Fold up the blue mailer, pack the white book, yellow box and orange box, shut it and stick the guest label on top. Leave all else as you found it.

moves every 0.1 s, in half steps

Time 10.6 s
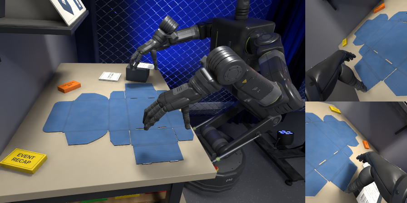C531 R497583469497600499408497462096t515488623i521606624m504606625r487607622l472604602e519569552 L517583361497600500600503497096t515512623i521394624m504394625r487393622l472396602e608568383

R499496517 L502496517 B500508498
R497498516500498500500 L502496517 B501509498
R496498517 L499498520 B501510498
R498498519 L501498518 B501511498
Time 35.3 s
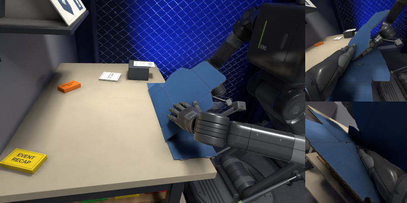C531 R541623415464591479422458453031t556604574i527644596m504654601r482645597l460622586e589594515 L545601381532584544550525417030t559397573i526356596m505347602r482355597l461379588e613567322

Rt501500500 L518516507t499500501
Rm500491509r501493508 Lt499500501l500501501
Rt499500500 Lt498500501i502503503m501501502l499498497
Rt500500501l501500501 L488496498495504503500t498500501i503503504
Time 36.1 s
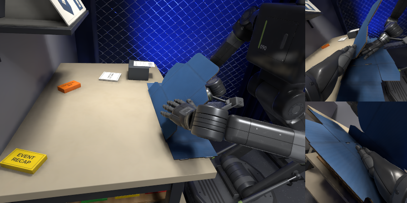C531 R541623415464591479422458453030t556603574i527644597m504654601r482645597l461623586e589594515 L535596377520589540550526417029t555397575i528358599m505347603r483355598l460379588e609565322

R502494507508498486500t497501500r501493507 L442476448485484529500i499499498m500500499r500499498
R498470509510494485500t499501500i500491508r501493507 L450490434486482527500r500498497l500501501
R490454512508488486500t501500500 L458502422488480524500t499499500r500498498l499498497
R482444519509482489500i499495504m499494505r501499501l499502497e443460523 L467508417492478519500m500501500r500499498
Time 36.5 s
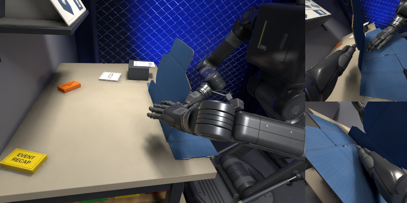C531 R540618416469593481422464449021t555604574i527635604m505646610r483638604l461621588e584592516 L523593364499595532555528421028t556397575i527357597m505349606r483356599l461381590e610562320

R474438525508476491500i500504497m500503497r500505495e434444537 L482510411495476519500m500501500r500499498e536492478
R471438530508470491500t501499500i500506495m500508493r499506494e432434546 L504508413495476519500t501500500m500497496r500499499l500497496
R471440533508468491500i500507493m500508492r499505494e439426551 L532504415493474518500t501500500r499500500
R470440535508468491500t499500500i500505495m500505494 L544498433495476516500r500501501
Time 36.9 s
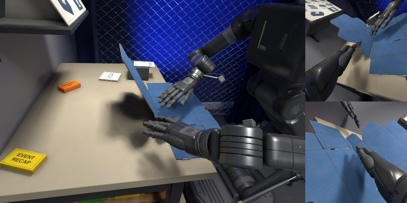C531 R535606422479596481432472432027t556604574i527640600m504651605r483644599l461621588e571579525 L523596345481594527564533431027t557396575i527357597m505351607r482354597l461379588e622560314

R470440535508466491500t499500500r500501499 L532496464t501500500r500501501
R473450530505472491500i500502498
R485472519502484494500 Lt499500500
Lt497499500
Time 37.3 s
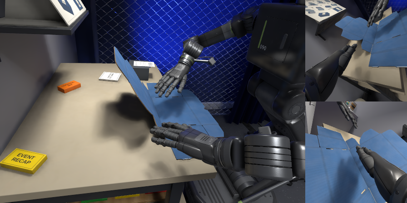C531 R529596427487597482445478420030t555604574i527643597m504653602r483645597l461621588e563566532 L526595340476594524567535434028t558397574i527357597m505350607r482355598l461379588e629559312

hold
Lt496498500
Lt501500500
Lt501500500
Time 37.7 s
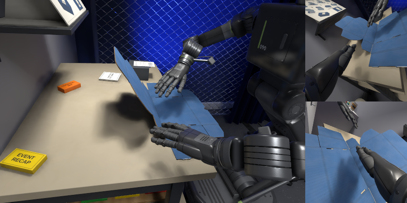C531 R530596427487598482445478420030t555604574i527644597m504653602r483645598l461621588e563566532 L526595340476594524567534434027t555396574i527357597m505350607r482355598l461379588e629559312

hold
L502498504
R503500503 L502498504500498500500t499500500
Lt501500500
Lt501500500
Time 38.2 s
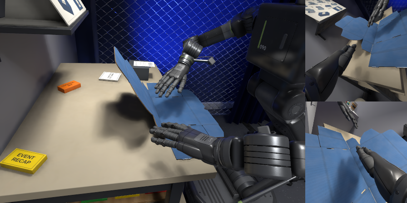C531 R530596427487598482445478420030t555604574i527644597m504653602r483645598l461621588e563566532 L526595340476594524567534435027t555396574i527357597m505350607r482355598l461379588e629559312

R500498503
hold
Lt498499500 B493500500
Lt497499500 B478501499
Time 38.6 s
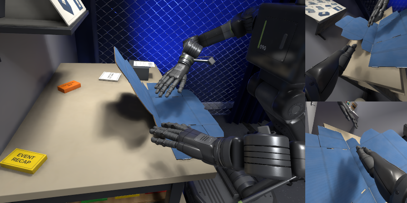C531 R530597427488598482445478420030t555604574i527644597m504653602r483645598l461621588e564566532 L526596340476594524568534435028t557396574i527357597m505350607r482355598l461379588e630559312

Lt497499500 B463502498
Lt499500500 B453503498
Lt501501500 B452502498
Ll500501501 B460502499
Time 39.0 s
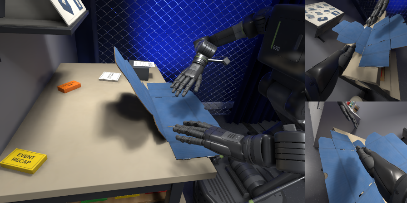C531 R549596430487598482444478420030t555604574i527644597m504653602r483645598l461621588e582566535 L545595343475594524567535434027t554396574i527357597m505350607r482355598l461379588e647558314

Ll499498497 B477501499
Lt501500500
hold
hold
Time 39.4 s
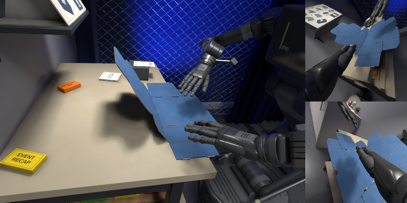C531 R553596431487598482444478420030t555604574i527644597m504653602r483645598l460621588e588566536 L549596344476594524567534434028t556396574i527357597m505350607r482355598l460379588e651559316

hold
hold
hold
hold
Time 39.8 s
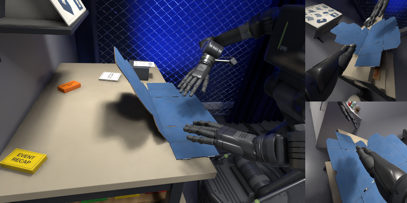C531 R554596431487598482444478420030t555604574i527644597m504653602r483645598l460621588e588566536 L550595344476594525567535434027t556396574i527357597m505350607r482355598l460379588e652559315

hold
hold
hold
Rt501500500l500501499
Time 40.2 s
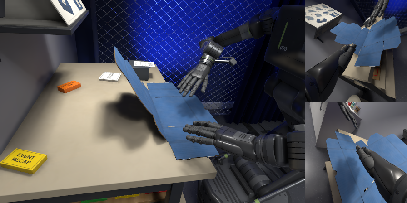C531 R553596431487598482444478420030t555604574i527644597m504653602r483645598l460621587e588566536 L549595344476594525567534434027t556396574i527357597m505350607r482355598l460379588e652559315

Rt511493505i499495506m500498503
Rt523468521i497486514m500487512r501495506l501500500
Rt514437538i495471523m500477517r502486512l504494506
Rt481414546i496470521m500463519r504472520l507489511
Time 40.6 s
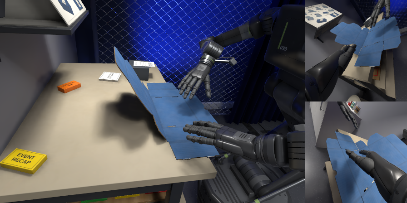C531 R553596431487598482444478420052t576563602i523624615m504636616r484636606l463619590e588566536 L549595344476594525567534434027t556396574i527357597m505350607r482355598l460379588e652559315

Rt442412531i497479513m500467512r504475515l509488511
Rt449441514i499487506m500477507l508487510
Rt464468500m500489502r501487505l505492506
Rt488488497
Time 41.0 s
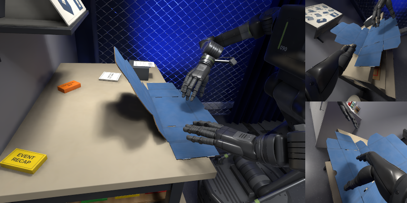C531 R553596431487598482444478420096t520491624i521604625m504607625r487611620l471605602e588566536 L549595344476594525567534434027t556396574i527357597m505350607r482355598l460379588e652559315

R499498502500498500500t493495498r500493503 L505500507
R482500501504486498500 L525512536500496503500
R464502500507474495500 L550526569502494507500
R453502498508468493500i500503499 L566536587502492510500
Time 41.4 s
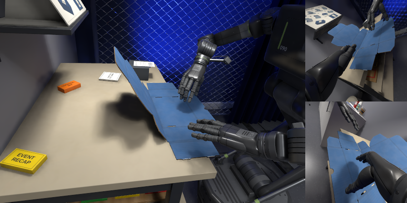C531 R549597431492598484454482413096t515488623i521603625m504606625r487607622l472605602e585562535 L556599353472593524568537436027t555396574i527357597m505350607r482355598l460379588e658559315

R454500496508466493500 L568536588502492510500
R454500496508466493500 L565536588502492510500
R453502498508468493500 L565536588502492510500
R453502498508468493500 L565534586502492510500
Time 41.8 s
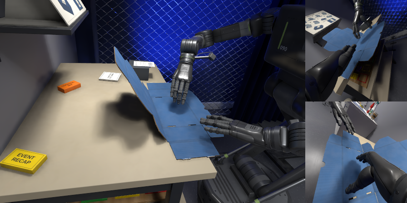C531 R538598430501600490477491403096t515488623i521605624m504606625r487607622l472605602e577555527 L570608373464590524569543442027t555396574i527357597m505350607r482355598l460379588e671557314

R457500496508468493500 L563532584502494510500e542528518
R455500495508466493500 L563532587504494511500e562570547
R457504496508468493500 L565534588504492511500
R461508497507472495500 L563536584502490510500
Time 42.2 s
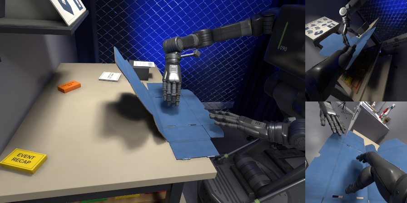C531 R530599429507600496497496400096t515488623i521606624m504606625r487607622l472605602e572553518 L581614389457587524569549446027t555396574i527357597m505350607r482355598l460379588e682569322

R467514499505476497500 L562538586501490508500
R477524500504482498500 L556540586501490506500
R487534500501490498500 L549542589502490501500
R494532501500496500500 L533546586503490497500
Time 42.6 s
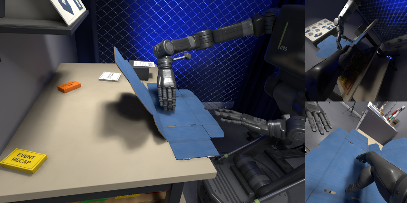C531 R526605429509600499508498400096t515488623i521606624m504606625r487607622l472605602e570553508 L592623406453585522571552452027t555396574i527357597m505350607r482355598l460379588e699585346

R497526503 L517548581503488493500
R499522502 L494546567504488488500
R499528502503500500500 L480544556504490485500
R499528502m499500501 L479528532
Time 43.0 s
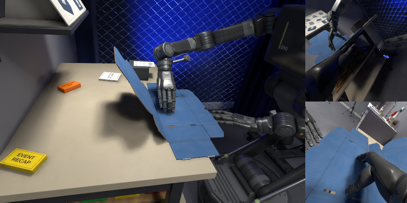C531 R526606428508600497509496400096t516486622i521606624m505605624r487607622l472605602e571554506 L591632420458588521578547459027t555396574i527357597m505350607r482355598l460379588e702593369

R500528503t499502501m498501501
L494502498501500498500
hold
Rt499503501m497502502
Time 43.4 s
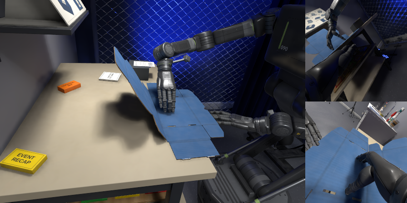C531 R526606428508600497509496400096t516486622i521606624m505605624r487607622l472605602e571554506 L591633420458588521579547460027t555396574i527357597m505350607r482355598l460379588e701595371

hold
Rt498504501m497503502
L495500496
L495500493
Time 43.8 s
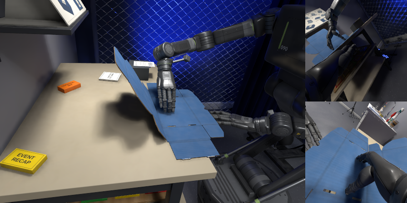C531 R526606428508600496509496400096t516487623i521606624m505606625r487607622l472605602e571555507 L591633420458588521579547460027t555396574i527357597m505350607r482355598l460379588e701595371

Rt498504501m497503501
Rm496503501
L496500499
hold
Rt498505501m496504501 L496500499
R499530502504500498500 L483490496
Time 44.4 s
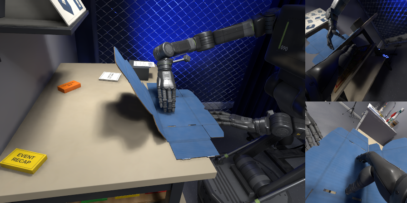C531 R526606429508600496509496400096t515487623i521606624m504606625r487607622l472605602e571555507 L590633419458588521579547460027t555396574i527357597m505350607r482355598l460379588e700595371

R499532502503500497500 L467478494
Rt498506501 L462466493
L468462495
Rt497508502 L478454495
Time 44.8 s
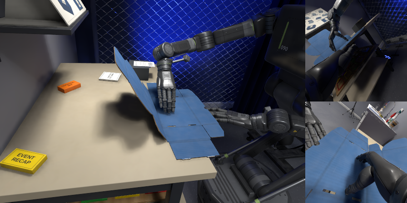C531 R526606428508600496509495401096t516486622i521606624m503608626r487607622l472605602e571555506 L584626418459588521579547460027t555396574i527357597m505350607r483356599l460379588e694597371

Rt497507501 L483448496
R500532503m498501500 L475444496e482510516
Rt496506501 L467446494r499498498e470514515
Rm499500500 L457452493r499495494e455516508
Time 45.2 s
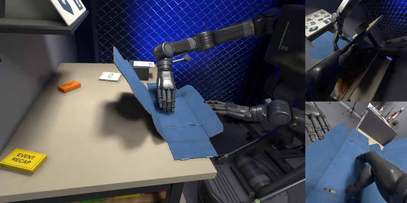C531 R525606428508600497509496400096t516487622i521606624m502609625r487607622l472605602e571554506 L581618417459589521579546460027t555396574i527357597m505350607r483361604l460380589e691599373

Rm500498500 L445458492m500496495r499493491
L439470489r499492490l500497496
Rm502498501 L438482488
Rm502497501 L439494489m500501500r497490489l500498497
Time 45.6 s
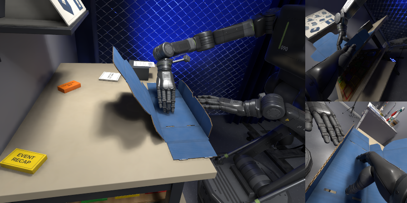C531 R525606428508600497508497400096t515487622i521606624m501609624r487607622l472605602e571554506 L570611416458588521579547460028t555396574i527357597m505349606r485359601l461379588e679602372

Rm503497502 L442506489r495491490
Rm503496502 L448518489m500497496
Rm503496502 L452520489r495495494
Rm504495502 L469518493m498493491r498500500
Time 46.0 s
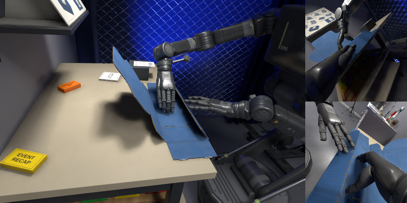C531 R525606428507600497508496400096t516487622i521606624m502609625r487607622l472605602e571554506 L560613414458588522578548459027t555396574i527357597m508351608r481350591l461379588e670602371

Rm504494502 Lm496494492r501504505
Rt496506501 L493508497m495495493r502505506
Rm504493502 L497506497m495496494r502503504l499497496
L521494496m495497494r501503504
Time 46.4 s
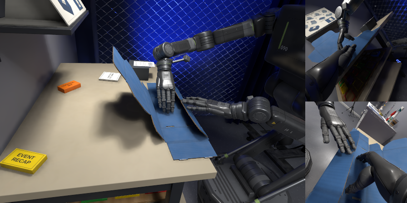C531 R525606428507600497507496400096t516487622i521606624m503609625r487607622l472605602e571554506 L559614414457588522578548459029t555396574i527357597m506348603r482352594l461379588e669602370

Rm504492502 L552480493m495497494l498497495
Rt495506501 L566466482501496493500m497498494r500504505l499498497
Rm504491502 L562462468502494491500m501499498r499504505l500501500
L549456452503490487500m503500499e534490486
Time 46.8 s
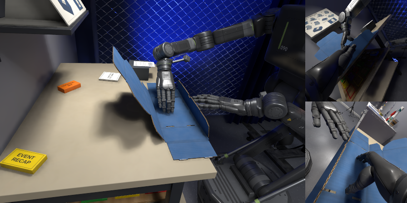C531 R525606428507600497507496400096t515487622i521606624m505608625r487607622l472605602e571554507 L571607410459589521580546461030t555396574i527357597m502346600r484356598l460379588e679601368

Rt495506500 L536450439501488483500m503501502l500498497
Rm502492502 L518448430504484480500
Rm501492502 L501452426508482478500r500499498
Rt493506501m500492502 L475462426512480476500r500498498
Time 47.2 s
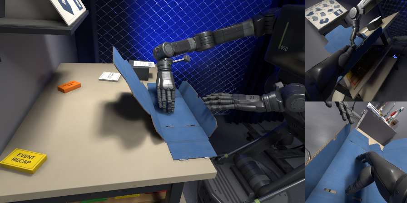C531 R525606428508600497508496400096t515487622i521606624m506607625r487607622l472605602e571554506 L577597397468593520589537472029t555396574i527357597m504347602r482357600l461380589e678599363

L454472427512478476500
Rt495506501m499493502 L437482428514478476500r500499499
L427486428516476477500e407492484
Rm499495502 L421488429518476478500e406488486
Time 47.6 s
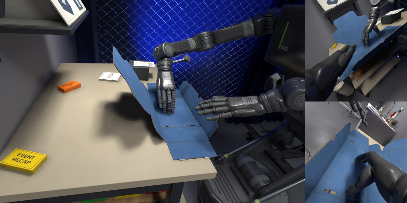C531 R525606428508600496508496400096t514486622i521606624m506605625r487607622l472605602e571555507 L564592380482594527597521492029t555396574i527357597m505347602r482355598l461380588e656598357

L421490429518476478500e410480484
Rm498494502 L420490427516476477500e411472482
Rt496507501m498494502 L424490431515478479500e419470483
L448494456511486486500
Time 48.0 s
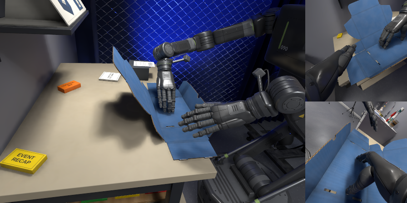C531 R526606428508600496508496400096t514486622i521606624m505606625r487607622l472605602e571554507 L551590367491593535599507508029t555396574i527357597m505347602r482355598l461380588e642593354

Rm498495502 L478498482504494495500
hold
Rm497495502
hold
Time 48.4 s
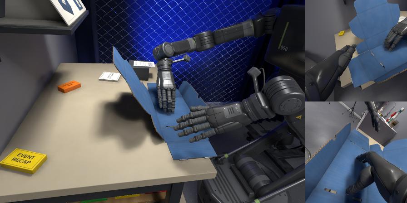C531 R526606428508600496509496400096t514487622i521606624m505606625r487607622l472605602e571555507 L549590365491593537599505511029t555396574i527357597m505347602r482355598l461380588e640592353

hold
hold
Rt497507501m497495502 L494504501
hold
L496504502
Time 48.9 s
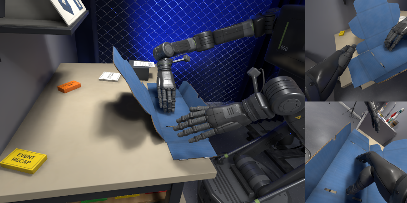C531 R526605428508600496509496400096t514487622i521606624m504606626r487607622l472605602e571555507 L549590365491593537599505510029t555396574i527357597m505347602r482355598l461380588e640592354

hold
Rt498507501
hold
Lt502501500i499501501
Rt498506501 Lt517516510i498507509m500505506r500502502
Rm497495501 Lt522544528i496521520m500516514r502509509l501499499
Lt505574544i495532524m499528518r503518515l505506506
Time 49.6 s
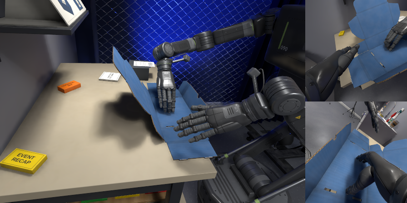C531 R526606428508600496509496401096t515487622i521606624m504606626r487607622l472605602e571555507 L549590366491593537599505510037t570410583i525363605m505352608r483358600l461380588e640592354

Lt463591543i496525517m499539517r504524517l508511510
Lt442578525i498515508m500531510r503527515l509513511
Rm496496502 Lt454544509i499509504r502519509l506508506
Lt478523497m500507501r501513505l503504503
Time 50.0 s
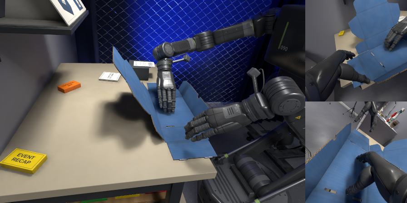C531 R526606428508600497509496401096t514486622i521606624m504606625r487607622l472605602e571555507 L549590365491593537599505510096t523505625i521391623m504392625r487389620l471394601e640592354

Lt489509497
L496500499t493503499i500502501m500502500l501502501
L468498495504500495500t495492500i500506501m500507500r500507500l501505503
L426492487510500490500t498491501i500511501m500512500r500512500l501508504
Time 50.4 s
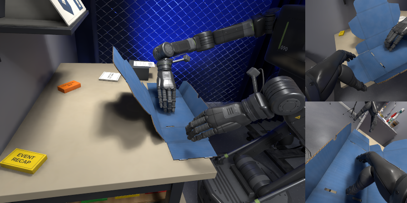C531 R526606428508600496509496401096t514487622i521606624m503606625r487607622l472605602e571555507 L545590365493592538599503511094t516506624i521398625m504397625r487397622l472398603e633589353

L397488481514502489500i500512501m500513501r500512500l501507504
L391492479516502490500t499494500i500505500m500506500r500505500l501507503
Rm497497501 L402504485515502491500t500498500m500501500r500504500l500501501
L418522493512502492500t500489501i500504501m500501500l500502501
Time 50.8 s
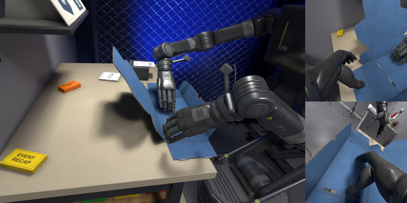C531 R526606428508600496510496401096t514486622i521606624m504606625r487607622l472605602e571555507 L527589362500588548599495509079t515500624i521406625m504406625r487405622l473405607e619580353

L442538508t500499500i500502500m500502500
L464548520503500497500t500492500i500504500l500502501
L479546532t500503500i500500499
L486532543t500503500
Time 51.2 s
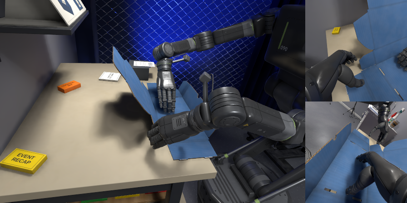C531 R526606428508600497510496401096t515486622i521606624m504606625r487607622l472605602e571554507 L519597365503586551599492508070t515494625i521409625m504408625r487407622l472406607e613578357

L506520541
L529510531i500499500
L546508519496498502500
L552508519492498501500
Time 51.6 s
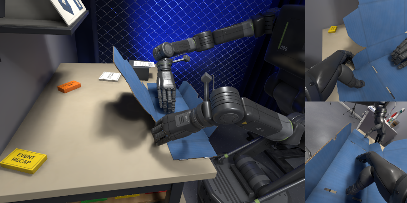C531 R526606428508600497510496401096t515487622i521606624m504606625r487607622l472605602e571554506 L524599372502587549599493509076t515498625i521407625m504408625r487407622l472406608e619584360

L550506525484500500500
Rm497498502 L546502532479500501500
L540500540475498503500i500502501
L533498545473498501500
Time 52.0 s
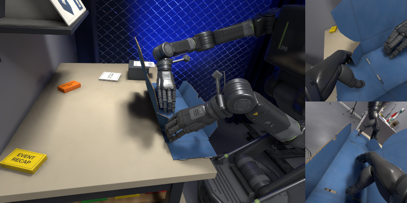C531 R526606428508600496509496401096t514487622i521606624m504606625r487607622l472605602e571554507 L534600378500593537599496511076t515498625i521406625m504408625r487407622l472406608e627590361

L521496550472498503500
Rm497498501 L509494553471498505500
L496494559472500506500e487496510
L487494561475500506500i501502500e474486500
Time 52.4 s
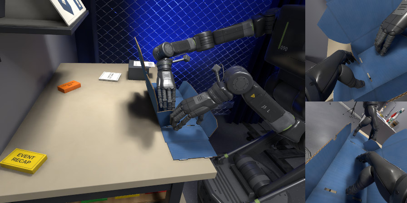C531 R526606428508600496509496401096t514487622i521606624m504606625r487607622l472605602e571554507 L537599389495599514599503513075t515498625i520408626m504408625r487407622l472406608e626590364

L485496544481500505500i501502500e477486497
L491498521e487492500
hold
hold
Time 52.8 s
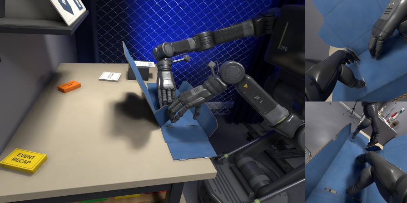C531 R526606428508600497509496401096t514487622i521606624m504606625r487607622l472605602e571554506 L535598394494599508599505513075t515498625i521410626m504408625r487407622l472406608e625589364

hold
Li500499500
L497502495501500498500t500499500i500501500m500503500r500503500l500502501
Rm497498501 L493498474511500499500t500493500i500507500m500508500r500508500l500508502
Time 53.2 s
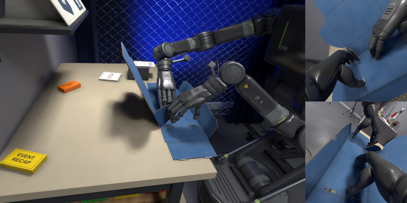C531 R526606428508600497509496401096t514487622i521606624m504606625r487607622l472605602e571554507 L535598393494599509599505513073t515498625i521410626m504409625r487409622l472407608e625589364

L487496449520500501500t500490500i500510500m500512500r500512500l500511501
L479498437526500500500t500490500i500510500m500511500r500511500l500506501
L469502439527500501500t500491500i500504500m500505500r500505500l500504500
L460508445529500503500t500498500i500503500m500503500r500503500l500503500
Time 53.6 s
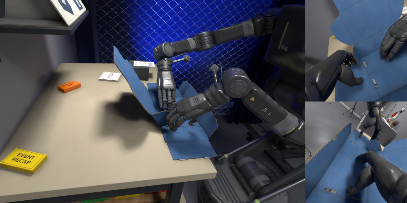C531 R526606428508600497509496401096t514487622i521606624m504606625r487607622l472605602e571554507 L531597382493596527599503513051t515487625i521420626m504420625r487420622l472417609e626588359

L458510453526500503500t500498500
L470508471517500501500i500503500
Lt501490499i500506499m500504499
L497502497t500499500i500501500m500501500
